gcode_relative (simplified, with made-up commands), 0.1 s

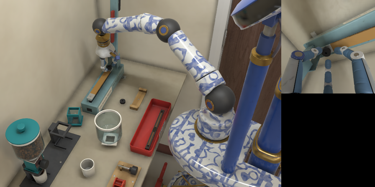R 668 -109 901, 3 -13 -99, 71 70 -7, 36, tips 0 -26 146, 22 13 146, -22 13 147. Base. Camera -165 931 2022, 37 -60 -71, -85 -52 -1

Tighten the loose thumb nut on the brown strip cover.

G91 G1 X0.2 Y-0.3 Z-0.4 A0.0 B1.7 C12.2 S35.6
